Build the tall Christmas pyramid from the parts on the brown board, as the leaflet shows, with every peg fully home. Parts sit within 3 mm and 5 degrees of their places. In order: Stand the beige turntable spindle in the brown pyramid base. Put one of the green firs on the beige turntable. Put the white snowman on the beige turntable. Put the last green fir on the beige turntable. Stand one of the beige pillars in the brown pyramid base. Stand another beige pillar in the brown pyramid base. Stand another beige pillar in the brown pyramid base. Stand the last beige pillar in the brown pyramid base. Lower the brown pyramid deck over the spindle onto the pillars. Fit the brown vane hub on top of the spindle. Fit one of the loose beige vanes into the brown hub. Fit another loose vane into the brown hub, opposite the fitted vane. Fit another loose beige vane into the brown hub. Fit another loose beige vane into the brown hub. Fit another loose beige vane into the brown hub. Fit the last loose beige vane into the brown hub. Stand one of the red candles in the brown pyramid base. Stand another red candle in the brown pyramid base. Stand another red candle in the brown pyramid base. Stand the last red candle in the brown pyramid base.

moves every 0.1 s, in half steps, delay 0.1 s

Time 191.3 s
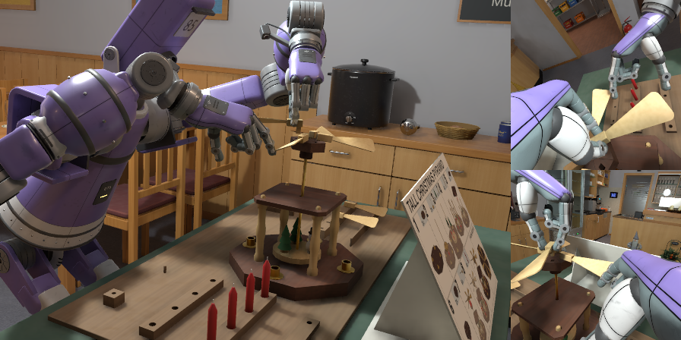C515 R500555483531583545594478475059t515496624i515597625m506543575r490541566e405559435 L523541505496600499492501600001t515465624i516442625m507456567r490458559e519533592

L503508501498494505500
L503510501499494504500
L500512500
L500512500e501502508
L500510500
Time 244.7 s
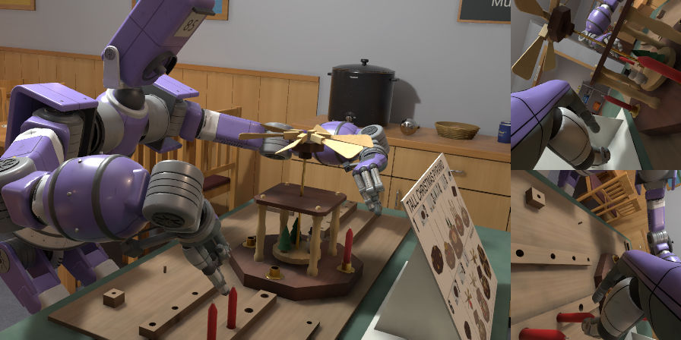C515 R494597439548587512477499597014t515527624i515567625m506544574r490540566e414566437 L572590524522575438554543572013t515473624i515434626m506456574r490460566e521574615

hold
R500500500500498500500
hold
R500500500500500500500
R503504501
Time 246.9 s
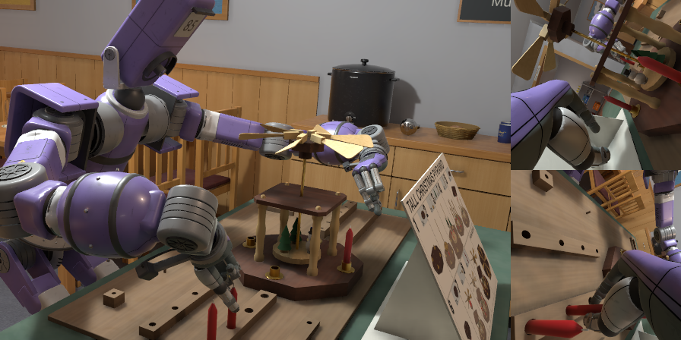C515 R498605440549587512476500597004t515533624i515561625m506544574r490540566e418568437 L572590524522575438555544572013t515473624i515434626m506456574r490460566e521574615

Rt500502499i500497499
Rt500504498i500495498m500500497r500500497
R500492500
R500478500t501507499i501494499m500500497r500500497
R501464502m500500497r500500497
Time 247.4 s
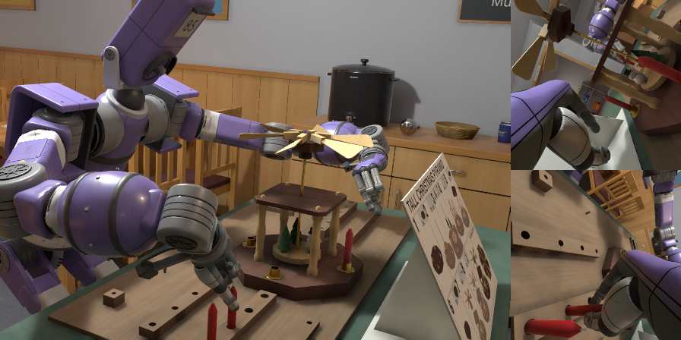C515 R498604440549587512476500597002t515534624i516559625m506544572r490540563e418568437 L572590524522575438555544572013t515473624i515434626m506456574r490460566e521574615

R502462506500498500500m500500497r500500497
R510462518498492501500i501494498m500500497
R524466538496486499500m500500497r500501498
R536470562494482500500
R548472583494478500500e556486515
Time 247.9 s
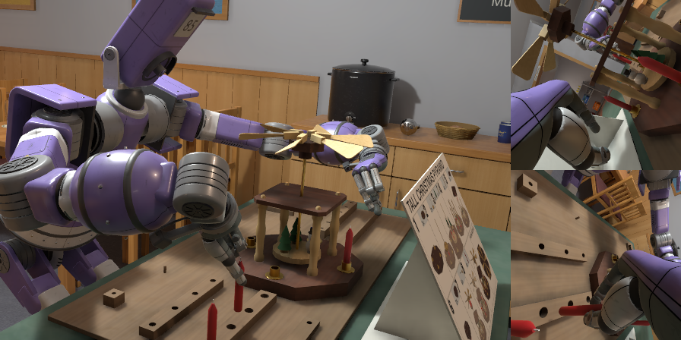C515 R502595445548587513470502595002t515535625i516559626m507544567r490541560e421565438 L572590524522575438555543572013t515473624i515434626m506456574r490460566e521574615

R552472596494474500500e564484520
R552474601496470501500e573484528
R545476599501468502500e572486532
R537478589504468501500
R528488575509470501500
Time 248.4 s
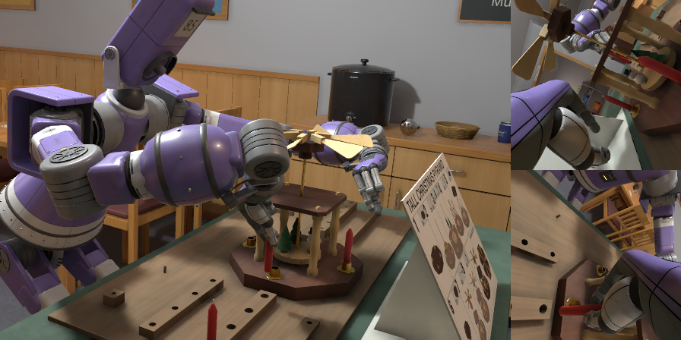C515 R514588470543588522447505585002t515535625i516559626m507544567r490541559e438561444 L572590525522575438554543572013t515473624i515434626m506456574r490460566e521574615

R520502557509472501500
R512516534506478500500
R503524516
R499524504502496499500
R500512500500498500500
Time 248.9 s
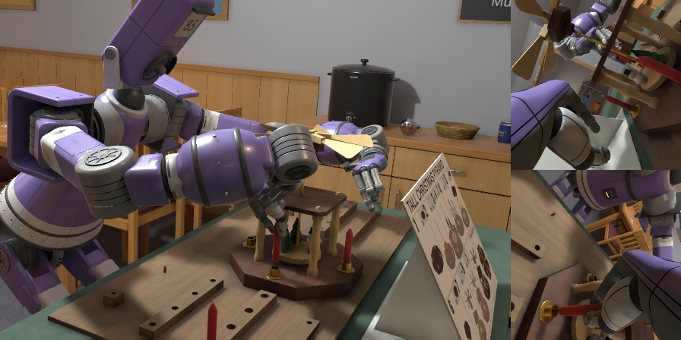C515 R517590481537586534432500574002t515535625i516559626m507544567r490541559e449562450 L572590525522575438554543572013t515473624i515434626m506456574r490460566e521574615

hold
hold
hold
R499502498
R500504500
R500506500498500501500
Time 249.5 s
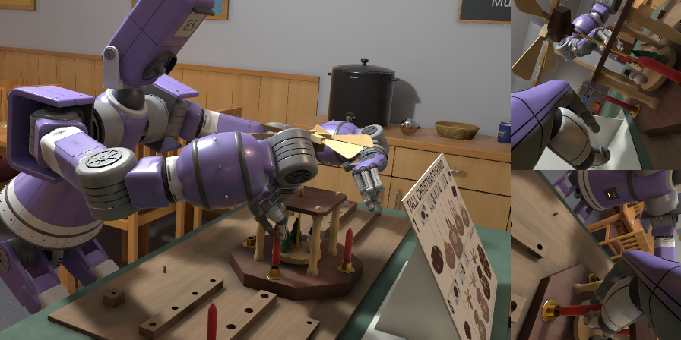C515 R517591481537586534432500573002t515535625i516559626m507544567r490541559e449563450 L572590524522575438555543572013t515473624i515434626m506456574r490460566e521574615

R500506500497500499500
R500508500
R500510500
R500510500
R500510500
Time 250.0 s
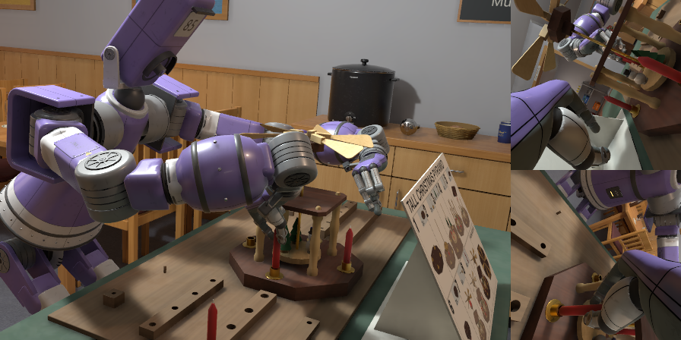C515 R517593481537587533432501573002t515535625i516559626m507544567r490541559e448564450 L572590524522575438555544572013t515473624i515434626m506456574r490460566e521574615

R500510500
R500512500
R500512500
R500512500
R500508500
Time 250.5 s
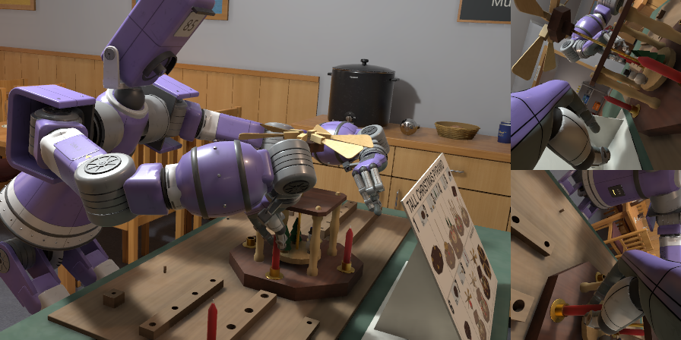C515 R517596481537587533432501573002t515535625i516559626m507544567r490541559e448566450 L572590524522575438555544572013t515473624i515434626m506456574r490460566e521574615

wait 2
Rt500503499i500497499
Rt499500500i500499500
Rt500499500i500501500
Rt500498500i500502500
Rt501498500i500502500
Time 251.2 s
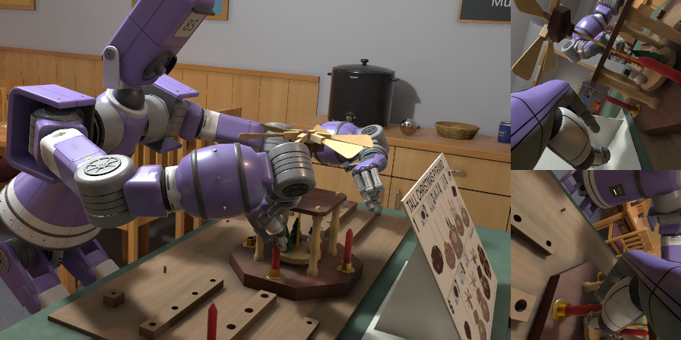C515 R517597481537587533432501573004t515533625i516560626m507544567r490541559e448566450 L572590524522575438555544572013t515473624i515434626m506456574r490460566e521574615

Rt501497500i500503500
Rt500493500i499506500m500500502r500499503
Rr500499504
Rt499496500m500500502r500499505
Rm500500502r500500504
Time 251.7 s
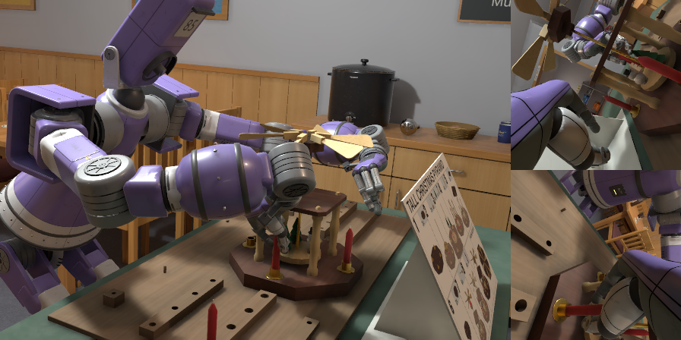C515 R517597481537587533432501573013t515527625i515566626m507544568r490541562e448566450 L572590524522575438555544572013t515473624i515434626m506456574r490460566e521574615

Rm500500502
Rm500500502
Rm500500502
Rm499500502
R497492497m499500502
R490478491m500500502
R478460478500504500500m500500502e481478483
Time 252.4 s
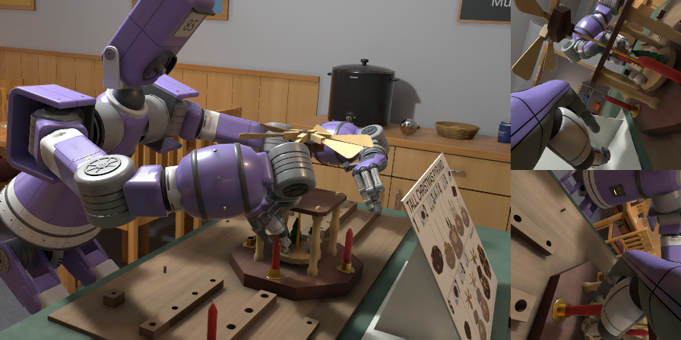C515 R517597481537587533432501573015t515526625i515567626m506544572r490541566e448566450 L572590524522575438554544572013t515473624i515434626m506456574r490460566e521574615

R466446463500512500500e463474473
R453444442500520500500e441476463
R442458423501526502500e423486461
R434472406501532502500e412490460
R432486401503534501500e410496466
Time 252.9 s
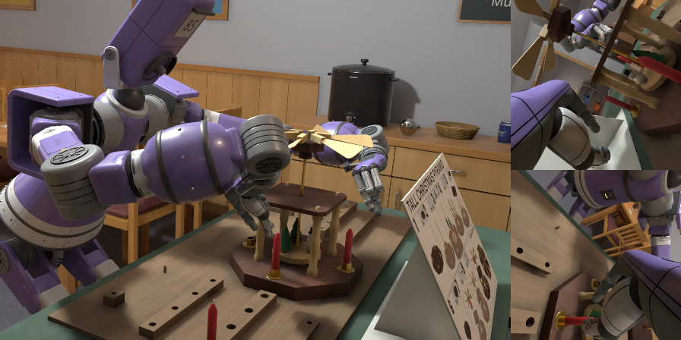C515 R507585469541587528441502581015t515526625i515567626m506543574r490541566e436561443 L572590525522575438555544572013t515473624i515434626m506456574r490460566e521574615

R436498399503534501500e417500474
R438506399501534502500e421500481
R441516398501534502500e428502487
R443524397501536502500e433504491
R458534409500534500500e447506495
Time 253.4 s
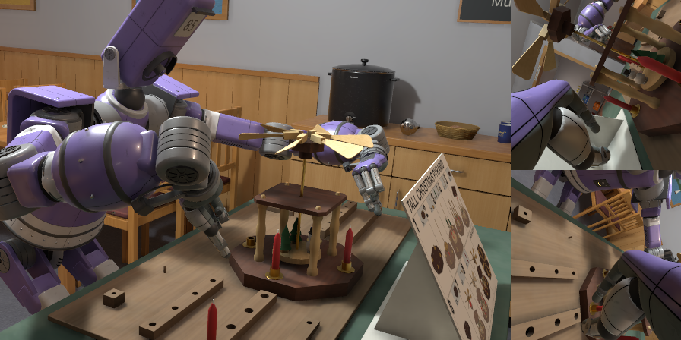C515 R491585442547587515469500595015t515526625i515567626m506543574r490541566e414561436 L572590525522575438554544572013t515473624i515434626m506456574r490460566e521574615

R476544430500530500500
R493546454501524502500
R507540477500516500500
R511526494500508500500
R506514500
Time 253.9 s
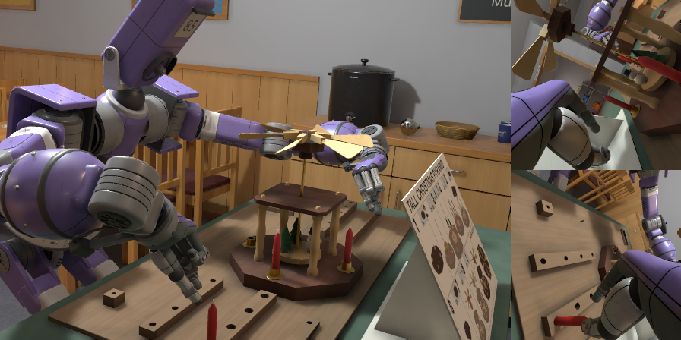C515 R486595426549587505493499600015t515526625i515567626m506543574r490541566e406563436 L572590524522575438554543572013t515473624i515434626m506456574r490460566e521575615

hold
R500500500
hold
R504504501497500499500
R511516502
R516526503497500499500
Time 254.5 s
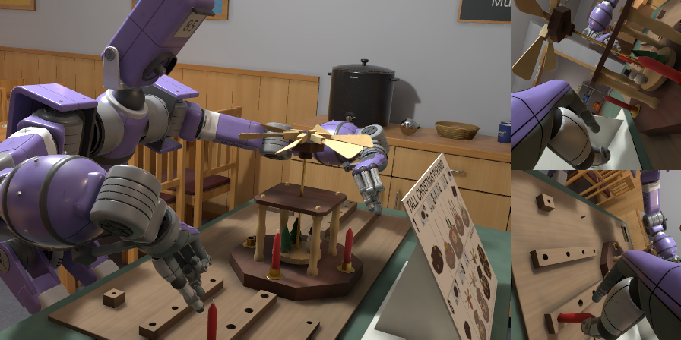C515 R487597426549587503494499600015t515526625i515567626m506543574r490541566e406564436 L572590524522575438555543572013t515473624i515434626m506456574r490460566e521575615

R518532502
R518532502
R515526501
R511518501
hold
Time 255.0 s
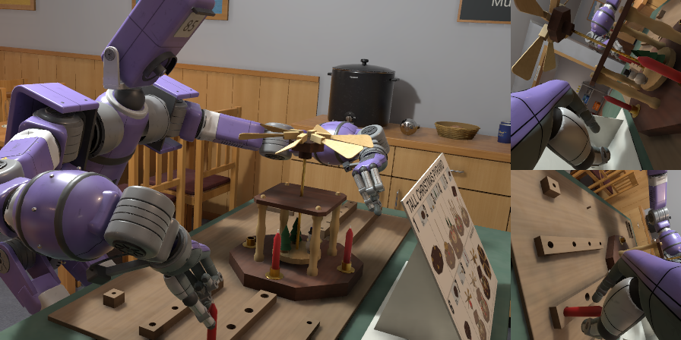C515 R491604426550587503494500600015t515526625i515567626m506543574r490541566e410567436 L572590524522575438554543572013t515473624i515434626m506456574r490460566e521575615

hold
hold
Rt500507500i500494500
R500500500
Rt501507500i501493500
Rt500506500i501493500
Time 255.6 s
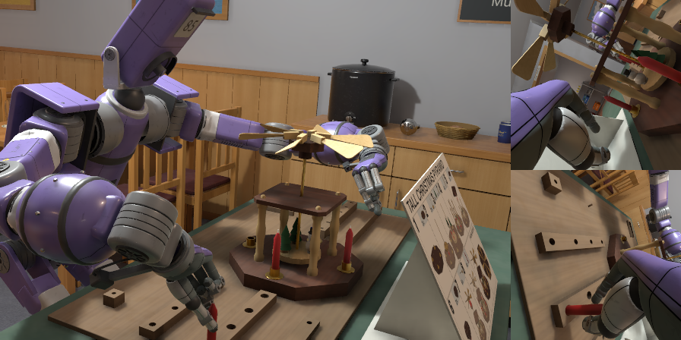C515 R491605426550587502494501600008t515530625i515563626m506543574r490541566e410567436 L572590524522575438555544572013t515473624i515434626m506456574r490460566e521575615

Rt500506500i501493500
Rt500503499i500497499
Rt501507497i501493497m500500499r500500499
Rm500500497r500500497
R500492500t501509498i501492498
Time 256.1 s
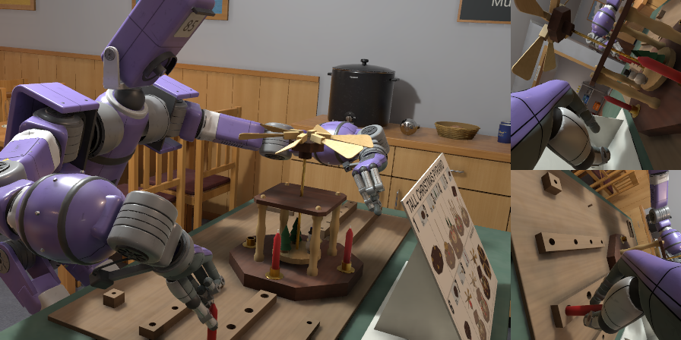C515 R491605426550587502494501600003t515534625i516559626m506544574r490541566e410567436 L572590524522575438555544572013t515473624i515434626m506456574r490460566e521575615

R500478500m500500497r500500497
R499466503t501508498m500500497r500500497
R498464505500502500500
R492466520498506501500m500500497r500501498
R483472544496508499500e450484496
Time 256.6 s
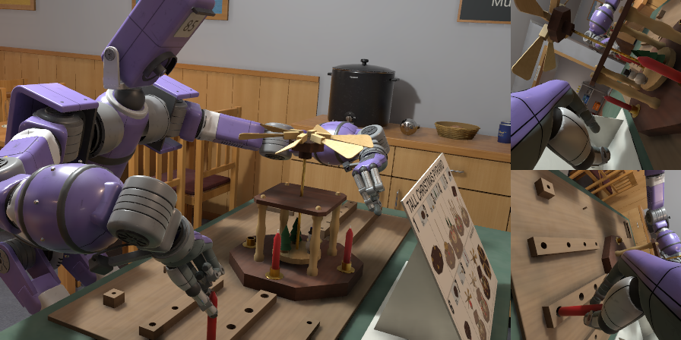C515 R491599427550587502495501600002t515534625i516559626m506544569r490541561e410565436 L572590524522575438555544572013t515473624i515434626m506456574r490460566e521575615

R476476572496510499500e432484498
R470478597496510499500e427486502
R470478614494508500500e432486505
R473480619493506498500e449484505
R480482621495504498500
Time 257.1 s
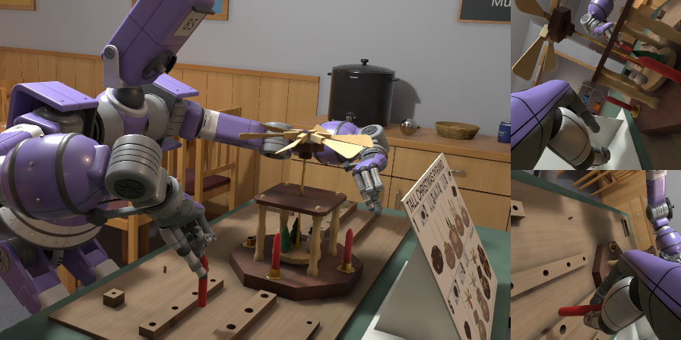C515 R485593446550586493503506600002t515534625i516559626m506544567r490542560e394561436 L572590524522575438555544572013t515473624i515434626m506456574r490460566e521574614

R487482623497504499500
R495482620497506499500
R503484624499506498500
R513486623501508497500
R523488621502508499500e578496494
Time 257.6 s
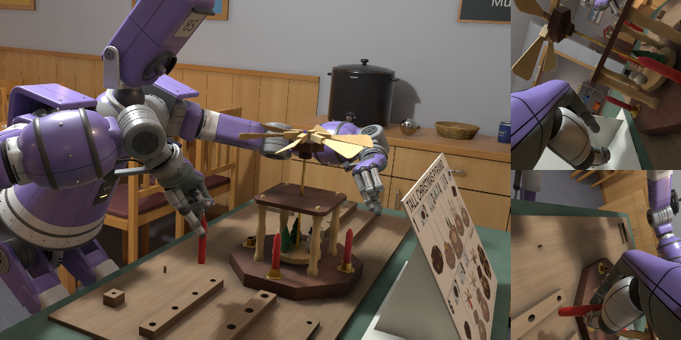C515 R483588477550585486509511599002t515534625i516559626m506544567r490542560e392560436 L572590524522575438555543572013t515473624i515434626m506456574r490460566e521574615

R535490613504510501500e597492498
R545492611508512499500
R554496602510514499500
R566500594512516498500
R565508571510516499500
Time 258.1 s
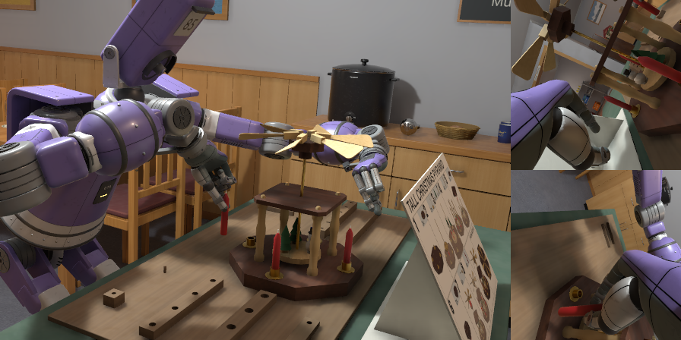C515 R492586506549586485519507598002t515534625i516559626m506544567r490542560e419559437 L572590524522575438554543572013t515473624i515434626m506456574r490460566e521574614

R558514552508512499500
R542520530506508500500e544508517
R523524511504506499500
R507520502
hold
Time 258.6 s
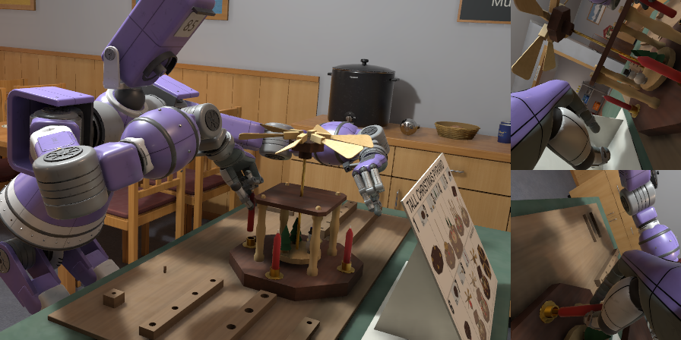C515 R505590518548587485528501596002t515534625i516559626m506544567r490542560e435561442 L572590524522575438554543572013t515473624i515434626m506456574r490460566e521575615

hold
hold
R501502497503500501500
R501504497
R501506497505500502500
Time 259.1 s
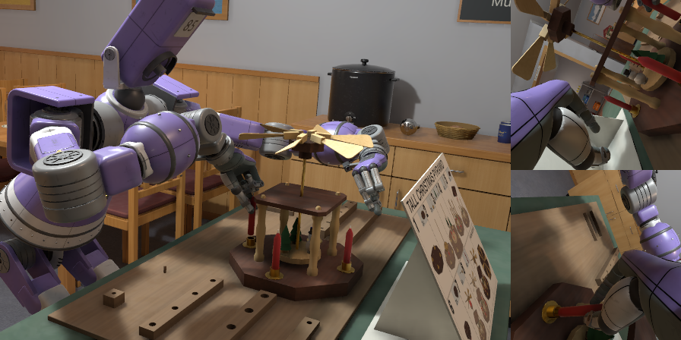C515 R505591518548587486529500596002t515534625i516559626m506544567r490542560e435562442 L572590525522575438555544572013t515473624i515434626m506456574r490460566e521574615

R499508498507500502500
R500510500
R500510500
R500510500
R500512500
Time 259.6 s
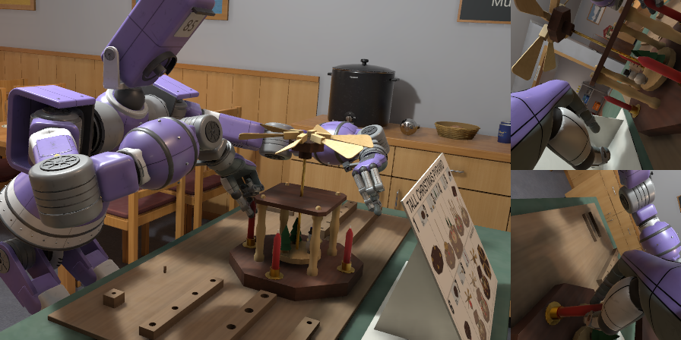C515 R505594518547588489529497596002t515534625i516559626m506544567r490542560e434564442 L572590524522575438554544572013t515473624i515434626m506456574r490460566e521574615

R500512500
R500512500
R500510500
R500510500
R500508500
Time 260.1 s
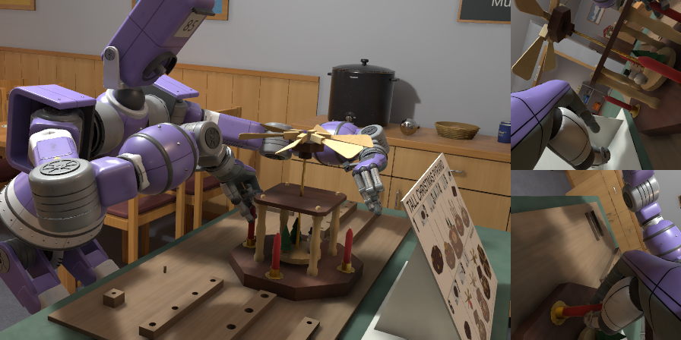C515 R505597518547588489529497596002t515534625i516559626m506544567r490542560e433566442 L572590524522575438555544572013t515473624i515434626m506456574r490460566e521574615

hold
hold
Rt501506499i501494498m500500499r500500499 L503496514503498501500
Rt500502500i500498500r500500499 L504492530507492502500
Rt500499500i500501500m500500501r500500501 L508486552512484504500
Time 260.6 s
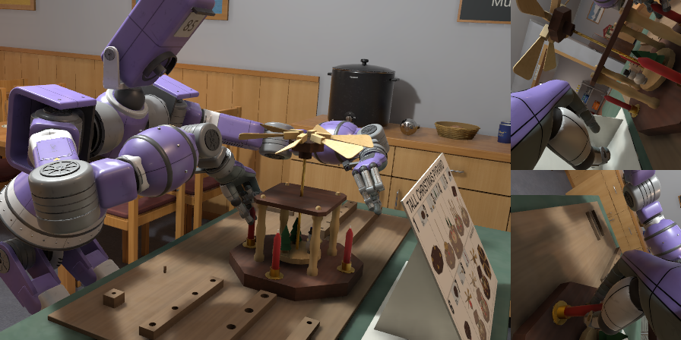C515 R505597518547588489529497596002t515534625i516559626m506544567r490542559e433567442 L572590526522576439553543573013t515473624i515434626m506456574r490460566e521574615

R498498501t500499500i500501500m500500501r500500501 L508482567517476507500
R492488501t501498500i500502500 L510478579521470512500
R484472501t501498500i500503500 L510476583522466514500e482458565
R474454498501504502500t500495499i499506499m500500501r500500501 L510476579520468514500
R466444488502510506500t500494499i499507499m500499503r500499503 L509480569517474511500
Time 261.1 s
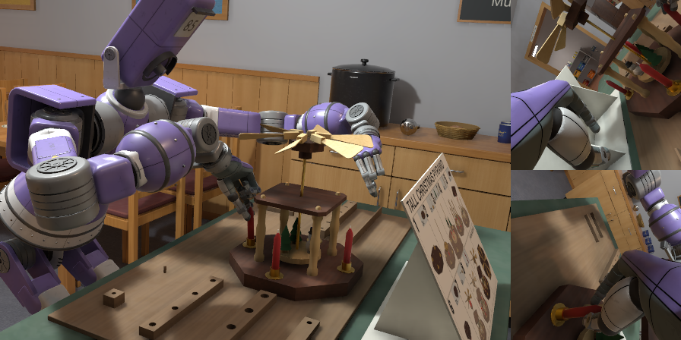C515 R503593518547588489529497596007t515531625i516562626m506544568r490542560e433565441 L575585546528587459530533590013t515473624i515434626m506456574r490460566e518568630

R462448458503518509500m500499504r500499504 L506488549511484509500
R460460427504524511500i500502500r500499504 L505492532506492506500
R460472404505528513500m500500502 L503496516503496503500
R463482392505528513500m500500502r500500502e398484480
R467490387506528513500e399490488 L501500502
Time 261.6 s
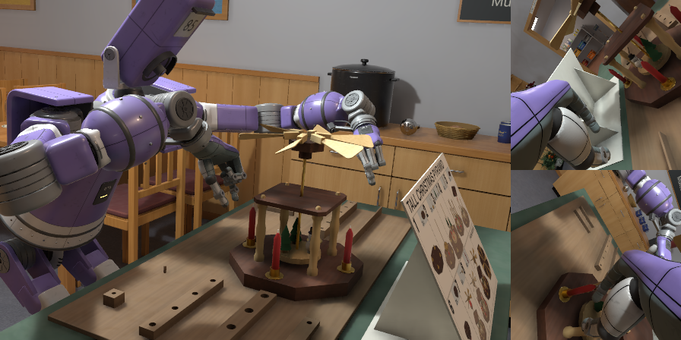C515 R492583502536592484547497588014t515526624i515568626m506543572r490540565e419559437 L576583556527591468518528594013t515473624i515434626m506456574r490460566e515563636

R468492390506526513500m500500502e407496494
R470492402506522511500e422496500
R476490419503518508500
R482492441502512506500
R486494460501506504500
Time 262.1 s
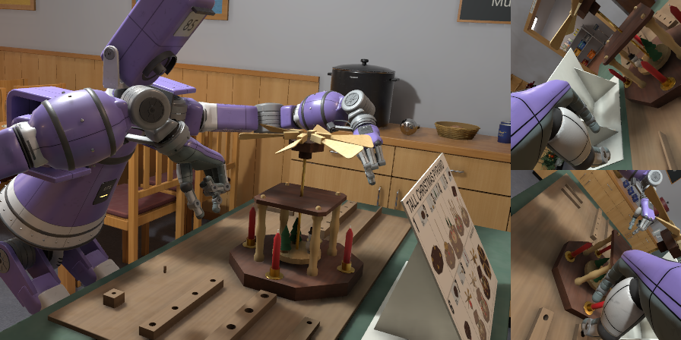C515 R484581477525595482564498577014t515526624i515568626m507543574r490541566e396557436 L576582556527591468518528594013t515473624i515434626m506456574r490460566e515563636

R493496479
hold
hold
hold
L497488503496500506500
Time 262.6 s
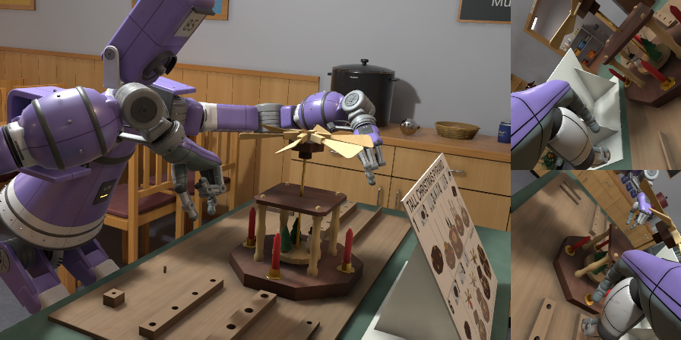C515 R483580473524596482565498576014t515526624i515568626m507543574r490541566e393557436 L576583556527591468518528594013t515473624i515434626m506456574r490460566e515563636

L492476507489500512500
L488464515479498524500
R500500500500502500500 L487458517471498533500
L487456517470498536500
R500500500 L486460515471498531500
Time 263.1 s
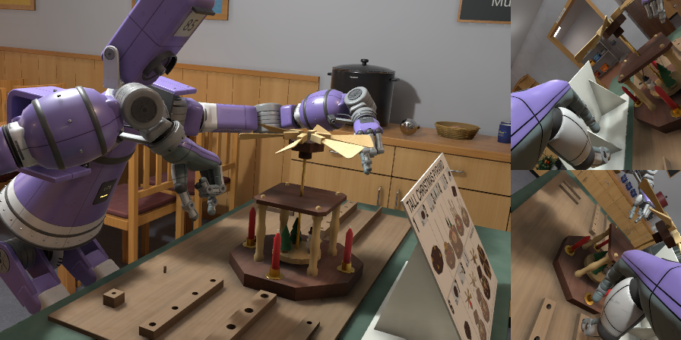C515 R483580473524596482565498576014t515526624i515568626m507543574r490541566e393557436 L573574558511588454510545589013t515473624i515434626m506456574r490460566e514563638

L488466515477498525500
L491476511484498516500
L496486506
L498494501
hold
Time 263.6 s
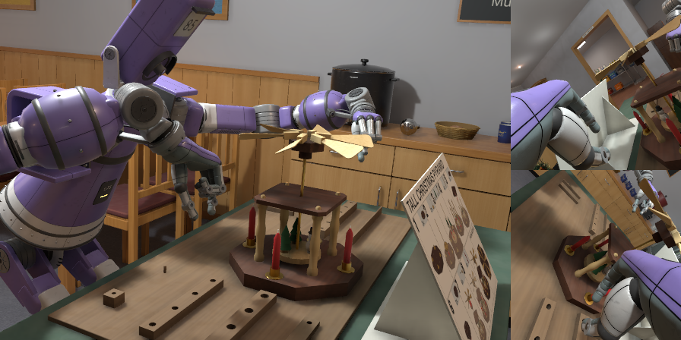C515 R483580473524596482565498576014t515526624i515568626m507543574r490541566e393557436 L571568560498581441501559581013t515473624i515434626m506456574r490460566e513565640

hold
hold
hold
hold
hold
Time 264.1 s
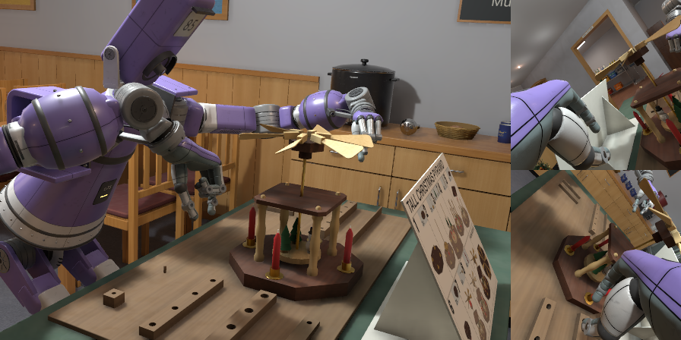C515 R483580473524596482565498576014t515526624i515568626m507543574r490541566e393557436 L571567560498581441501559581013t515473624i515434626m506456574r490460566e513565640

hold
hold
hold
hold
hold
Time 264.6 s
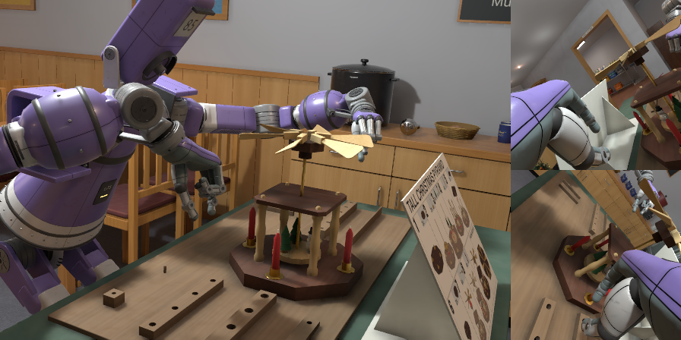C515 R483580473524596482565498576014t515526624i515568626m507543574r490541566e393557436 L571567560498581441501559581013t515473624i515434626m506456574r490460566e513565640

done
